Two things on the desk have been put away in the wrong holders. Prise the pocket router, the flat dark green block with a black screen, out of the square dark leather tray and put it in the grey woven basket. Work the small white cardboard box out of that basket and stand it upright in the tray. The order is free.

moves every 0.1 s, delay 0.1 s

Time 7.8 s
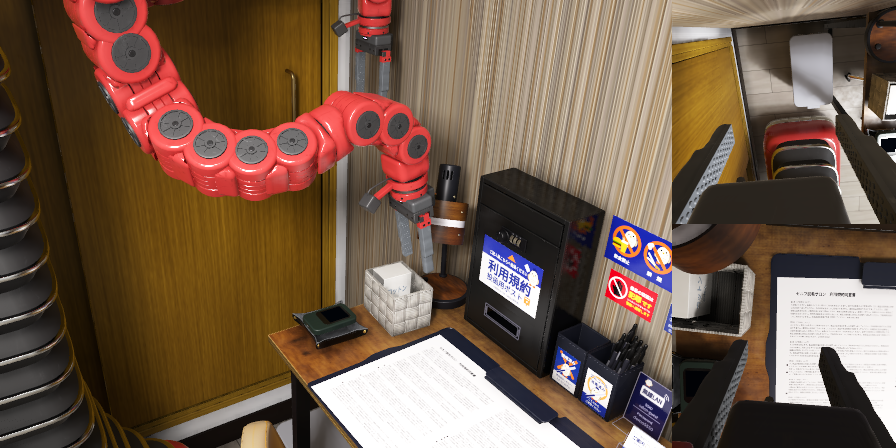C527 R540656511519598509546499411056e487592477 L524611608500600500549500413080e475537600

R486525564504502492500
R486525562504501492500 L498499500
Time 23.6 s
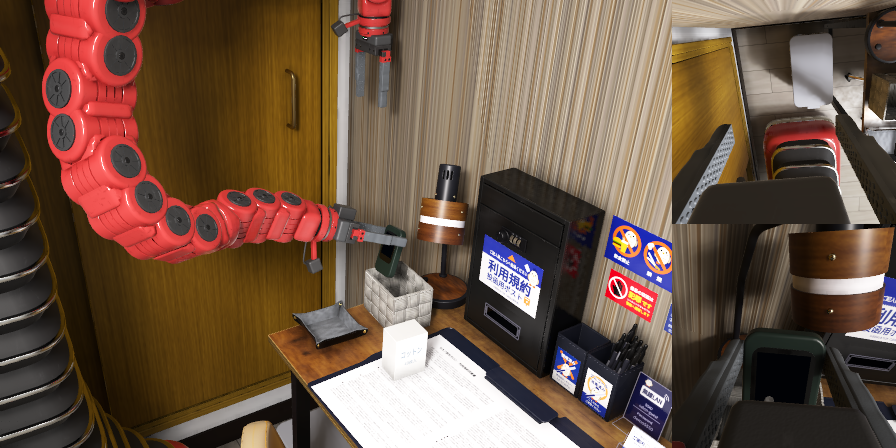C527 R534659540588533534541483410061e446625477 L524611609500600500549500413080e475537600

hold
hold
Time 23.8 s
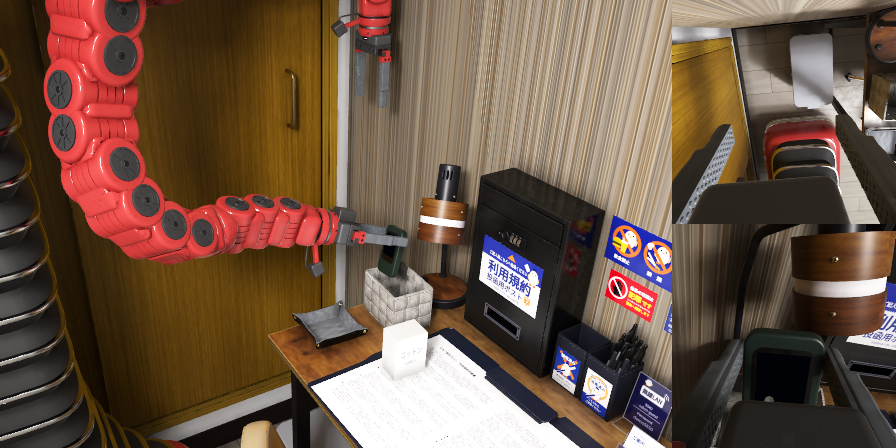C527 R535660541589531535541483410061e444627479 L523611609500600500550500413080e475537600

hold
hold
R502509499500500503500
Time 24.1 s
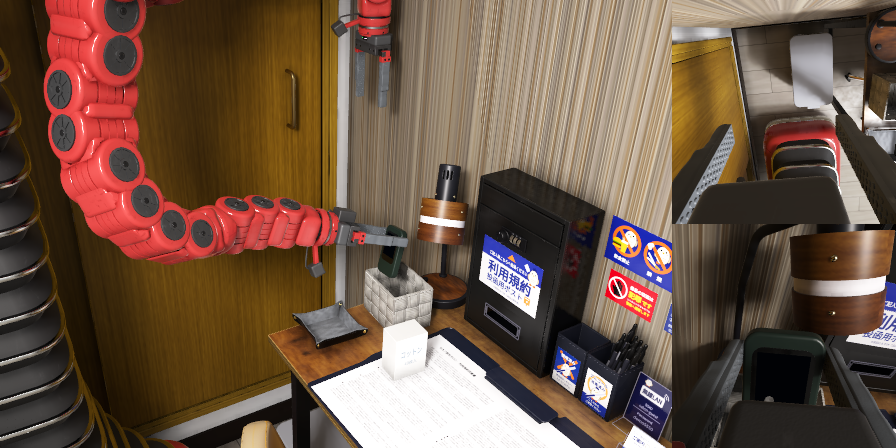C527 R535660540589531535541483410061e443627479 L523611609500600500550500413080e475537600

R505519499501500506500
R508528498501499508500
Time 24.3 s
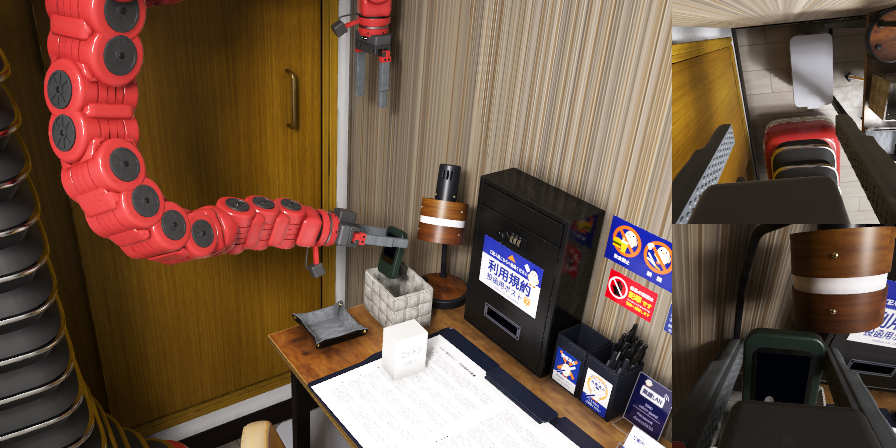C527 R535661540588532535541484410061e444627479 L523611609500600500550500413080e475537600

R508532498501499510500
R509533497500500513500
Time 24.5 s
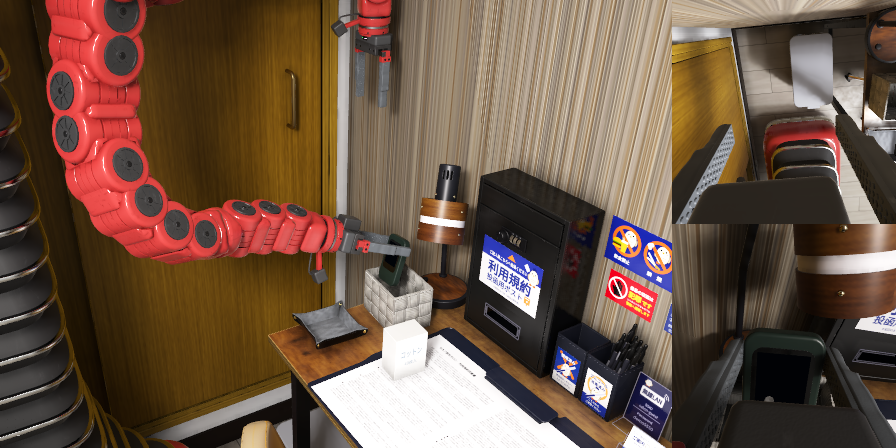C527 R537666540586536535542486410061e445628480 L524611609500600500549500413080e475537600

R508533499500500515500
R507535498500500518500
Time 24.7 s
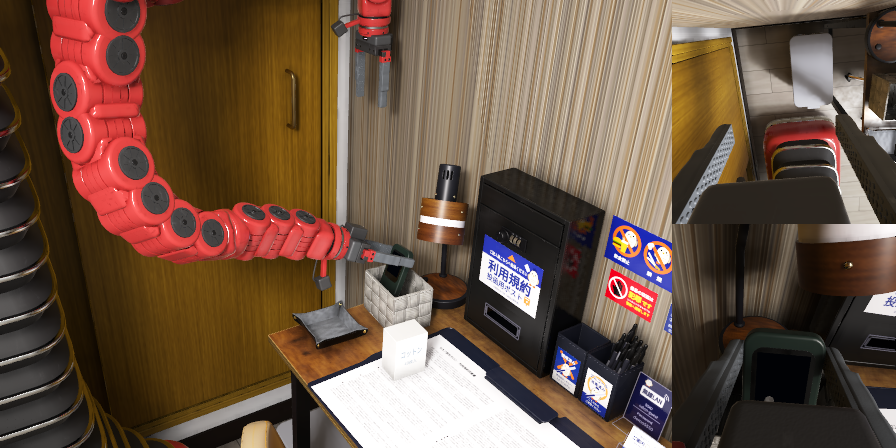C527 R538672540584542536543490410061e447628481 L524611609500600500549500413080e475537600

R507534498500500519500
R506529499499500518500
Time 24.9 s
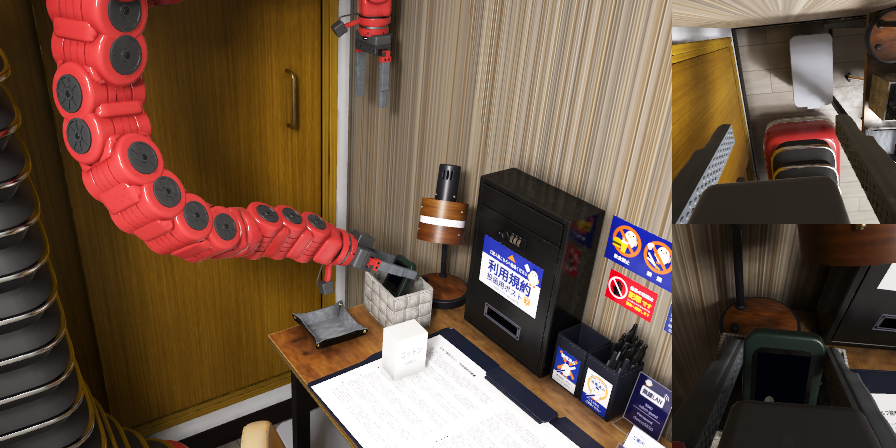C527 R540678540579550536544494411061e452626481 L524611609500600500549500413080e475537600

R505524500498501515500
R503518501497501511500
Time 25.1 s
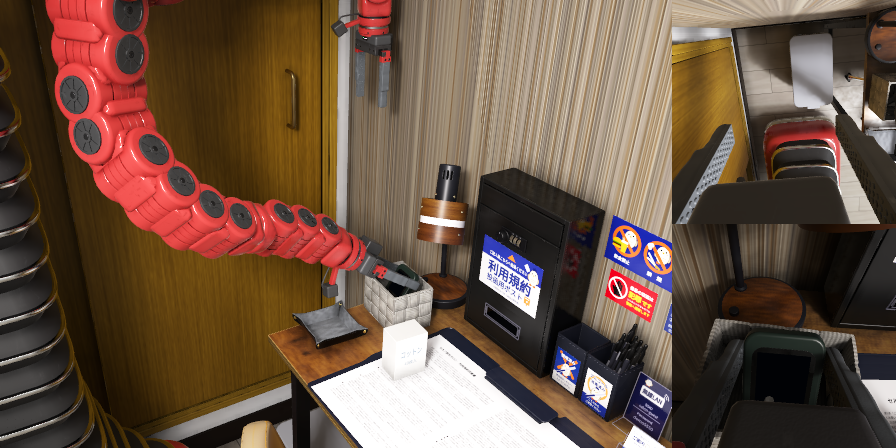C527 R541684539573558536545498411061e459623481 L524611609500600500549500413080e475537600

R502514501497501508500
R501508501498500505500
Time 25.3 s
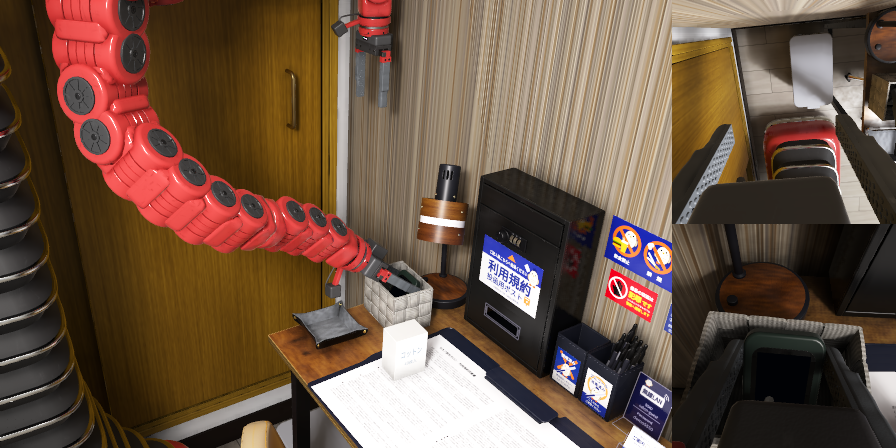C527 R542687540570563534544500410061e463621483 L524611609500600500549500413080e475537600

R499503501
hold
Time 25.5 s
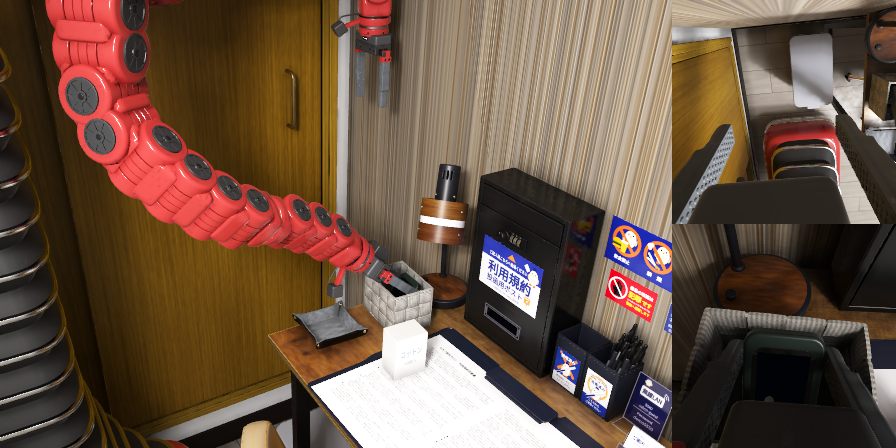C527 R542688540568565534545500410061e465620484 L524611609500600500549500413080e475537600

hold
hold
R499500499500501500510
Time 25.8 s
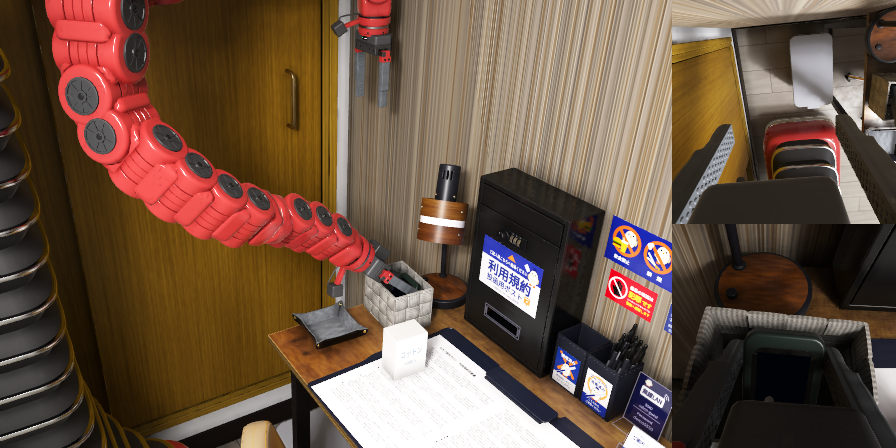C527 R542688540567566534545500411061e466620484 L523611609500600500550500413080e475537600

R499500499500500500509
hold
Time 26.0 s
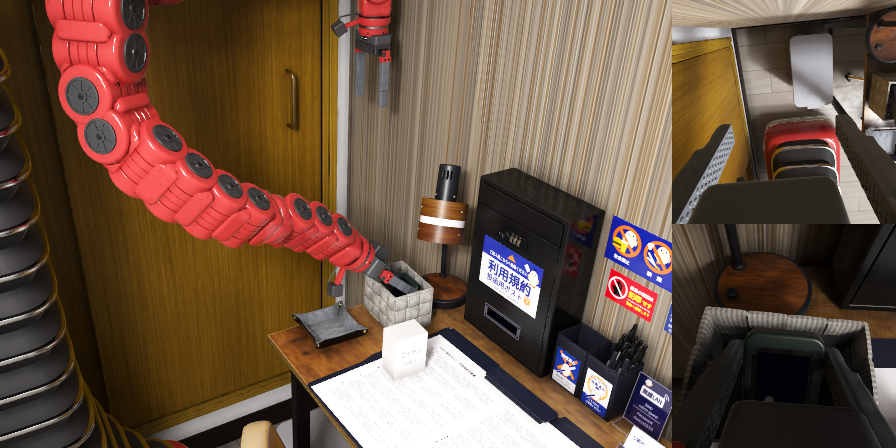C527 R542689540567566533544500410065e466620484 L523611609500600500550500413080e475537600

hold
R498497500
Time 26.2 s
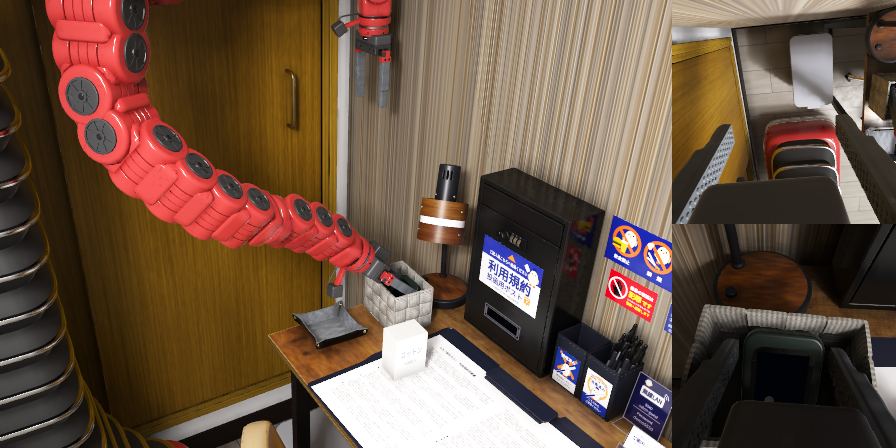C527 R542689540567566534545500411070e466620484 L524611609500600500549500413080e475537600

R494490497
R488482494
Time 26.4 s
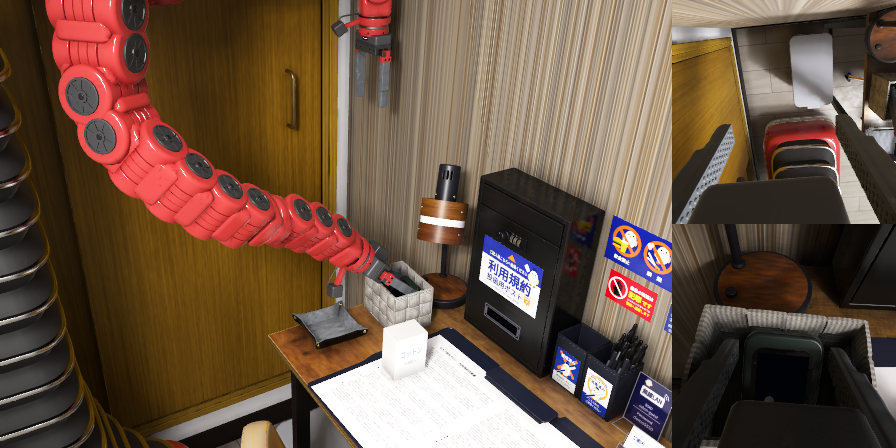C527 R542688540567566534545500411070e466620484 L524611609500600500549500413080e475537600

R481474491e497484476
R478470487500500501500e498478473
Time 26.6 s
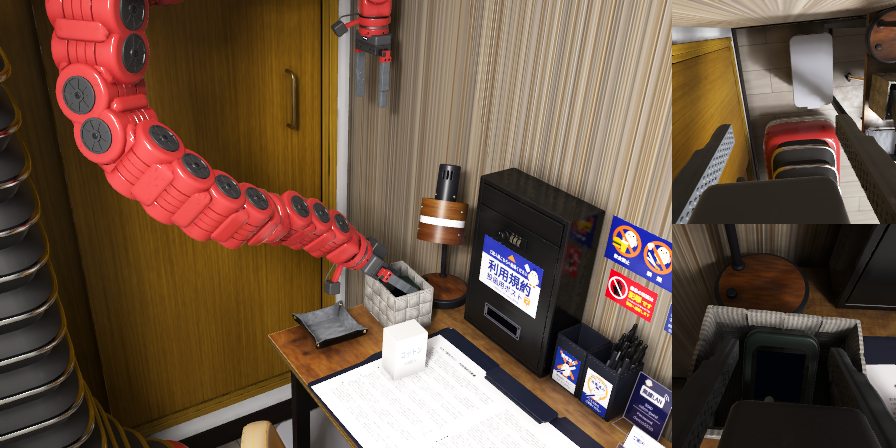C527 R540685539567566533545500410070e465618482 L524611609500600500549500413080e475537600

R480471476498501504500e502468469
R484473464496501509497e507460468
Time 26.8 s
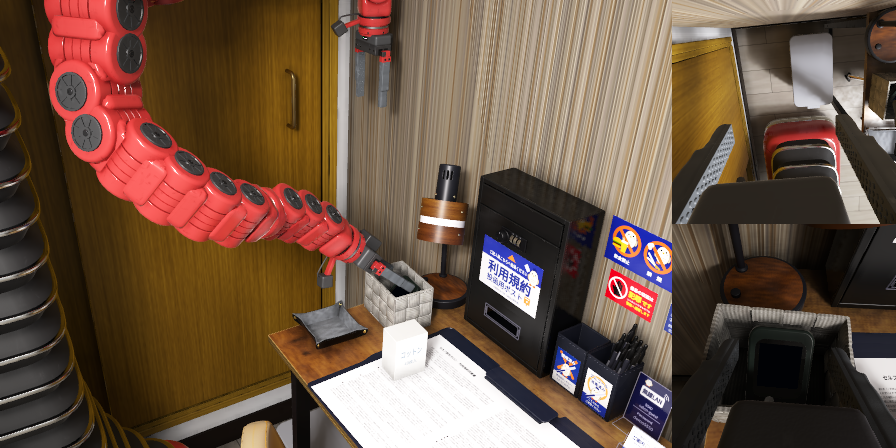C527 R537680536567566533544500410070e465615477 L524611609500600500550500413080e475537600

R489480449493501513497e506460467
R492483443493501516500e502468469
